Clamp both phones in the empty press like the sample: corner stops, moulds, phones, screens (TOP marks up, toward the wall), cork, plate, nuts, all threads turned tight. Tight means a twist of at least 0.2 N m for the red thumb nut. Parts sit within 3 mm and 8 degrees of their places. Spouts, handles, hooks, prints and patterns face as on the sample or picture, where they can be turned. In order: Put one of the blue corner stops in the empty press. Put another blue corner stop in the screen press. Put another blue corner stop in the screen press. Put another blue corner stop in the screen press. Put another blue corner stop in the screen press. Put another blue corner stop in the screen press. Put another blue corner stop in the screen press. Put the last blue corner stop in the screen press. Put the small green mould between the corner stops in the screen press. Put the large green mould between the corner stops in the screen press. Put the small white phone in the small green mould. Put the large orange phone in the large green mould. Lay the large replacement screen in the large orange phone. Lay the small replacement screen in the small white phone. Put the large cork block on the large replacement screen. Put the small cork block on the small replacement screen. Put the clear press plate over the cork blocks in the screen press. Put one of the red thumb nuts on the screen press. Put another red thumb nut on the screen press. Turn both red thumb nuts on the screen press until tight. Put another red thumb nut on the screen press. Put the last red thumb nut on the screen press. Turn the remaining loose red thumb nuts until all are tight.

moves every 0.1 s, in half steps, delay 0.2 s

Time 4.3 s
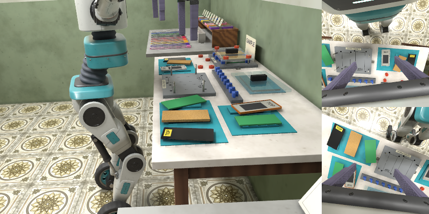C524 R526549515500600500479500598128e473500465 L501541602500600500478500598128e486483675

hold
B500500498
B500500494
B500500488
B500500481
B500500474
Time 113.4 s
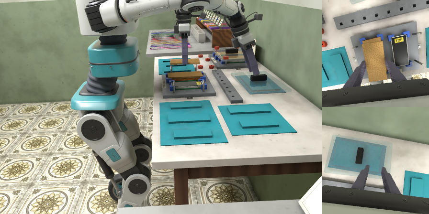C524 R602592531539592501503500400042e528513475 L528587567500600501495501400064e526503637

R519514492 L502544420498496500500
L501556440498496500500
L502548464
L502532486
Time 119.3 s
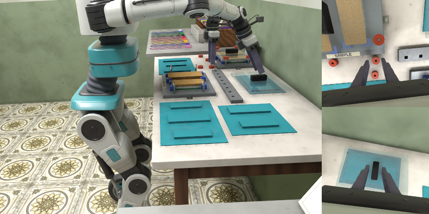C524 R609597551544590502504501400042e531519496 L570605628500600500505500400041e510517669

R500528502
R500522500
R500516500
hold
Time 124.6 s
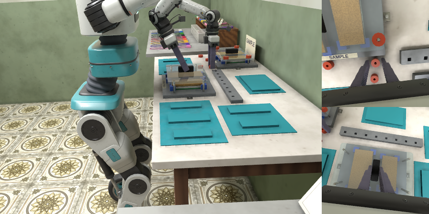C524 R529593559543590500499500400023e526497499 L570611628500600500505500400041e511520669

R500514500
R500518500
R500516500
R500512500500500500513 L500500500500500500484
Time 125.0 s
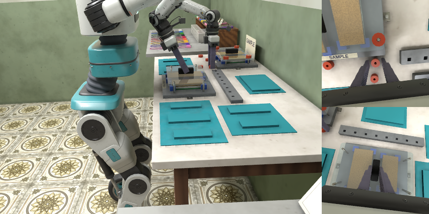C524 R529596559543590500499500400023e527499500 L570611628500600500505500400041e511520669

R500506500
hold
hold
hold
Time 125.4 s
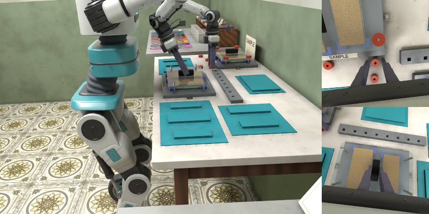C524 R529597559543590500499500400023e527500500 L570611628500600500505500400027e511520669

L500500498500500500497
L500500500500500500497
L500500500500500500497
R500498500 L500498500
R500488500e496486500 L500488500
R500474500 L500472500
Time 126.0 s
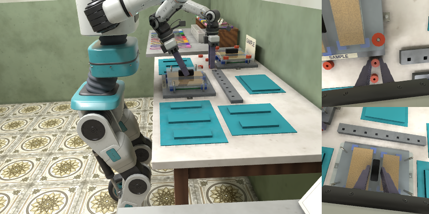C524 R529597559543590500499500400036e527500500 L570611628500600500505500400027e511520669

R500454500 L498448498
R498442496500496500505 L495430491
R496450485500478502500 L485416474500498500500
R493470473499458506500 L473416454500494500500
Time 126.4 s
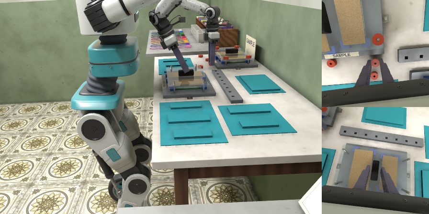C524 R529588559543590500501500400036e525494497 L569601627500600500505500400027e510516670

R491486457499436508500 L465432435502492500500
R486498446497422510500e469504359 L459454423500492502500
R485502442495418509500 L457476422500492502500e515478478
R485500444493418507500 L458492427500492500500e519480472
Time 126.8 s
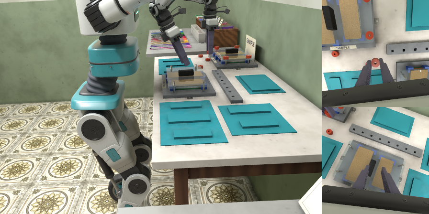C524 R527584552537592514536500407041e521493472 L563587616501600500509500400027e510509668

R483502444491420507500 L458500427500492500500
R485502444491422507500 L460502429500492502500
R485502442491422505500 L460500429498492502500
R483502438490420503500 L459500425498492502500
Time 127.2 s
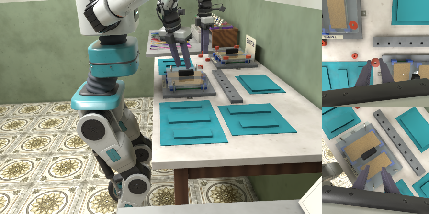C524 R524585540518595527583500444041e509497448 L554585600501600501516501401027e515506661

R482502435488416501500 L457500422500492500500
R484500432488412501500 L455500420500492500500
R486500430488410499500e475514473 L455500420498492500500e525486443
R486502430488412497500e476510479 L455502420498492502500e526484437
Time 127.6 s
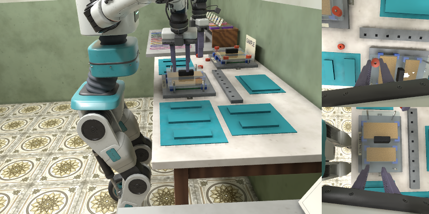C524 R520585524498597524600500509041e501504437 L543585581500600501522500403027e521504651

R487502428489412495500e478510481 L455500420500492502500
R489500428491412495500e476512479 L455498420500492500500
R491500428491412493500e473512477 L455500418498490500500
R492500429493412491500e467512476 L455500418498490500500
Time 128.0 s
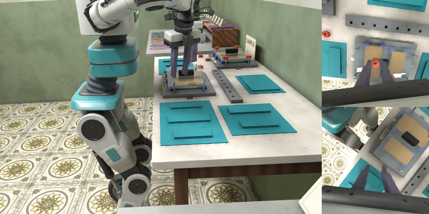C524 R517585508489599513573499569041e495507432 L533585564500600501528501404027e526500636

R492500429495412489500e457512475 L455500420500492500500
R492500429495412489500 L455500420500492500500
R494506431497412490500 L455500418498492502500
R494516433499412490500 L455502420498492502500
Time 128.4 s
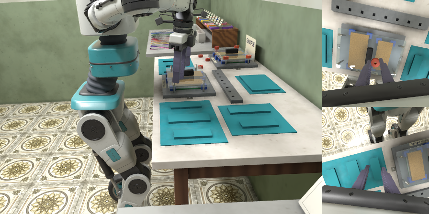C524 R515585493492600502515499599041e485510425 L523585546500600501535501406027e528499618

R493524439499420490500 L460514429500492500500
R494530451501436492500 L469528442500494500500
R498526468500456496500 L478536461498496500500
R500514486500478498500 L490530483
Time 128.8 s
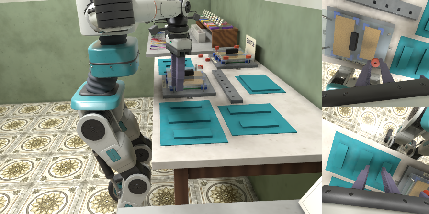C524 R513589481499600500463500593041e470519419 L515587532500600501540501408027e527500601

L497520496
hold
L500502500
hold
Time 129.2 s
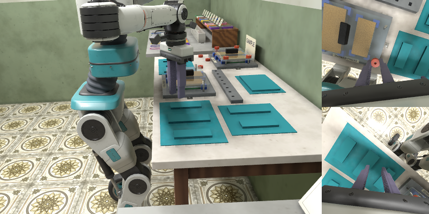C524 R513592478500600500450500587041e467520419 L513593528500600500541500409027e527502598

hold
L500502500
L500506498
L500510498
L500512500
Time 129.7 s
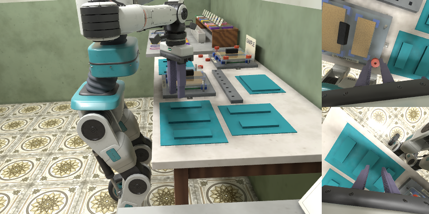C524 R513591478500600500450500587041e467520419 L513594528500600500541500409027e527503598

L500514500
L500514500
L500512500
L500508500
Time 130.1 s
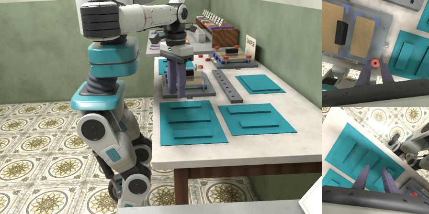C524 R513591478500600500450500587041e467520419 L513596528500600500541500409027e528504598

hold
hold
L500500500500500500512
hold
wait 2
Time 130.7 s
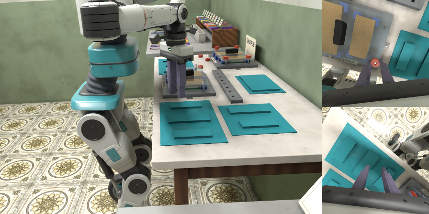C524 R513591478500600500450500587041e467520419 L513597528500600500541500409027e528505597

hold
hold
L500498500
R500498500 L500488500
R500492500 L502474502
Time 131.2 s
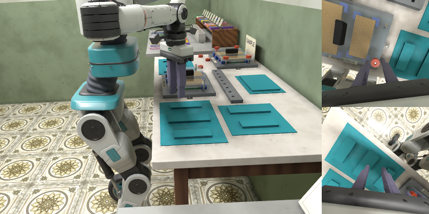C524 R513591478500600500450500587041e467520419 L513597528500600500541500409039e528505597

R501484506500496500500 L503458506500498500500
R500482518500492500500 L505448513
R499486540500484500500 L512458532500496500500
R499492562500474500500e566460522 L520476553500492500500
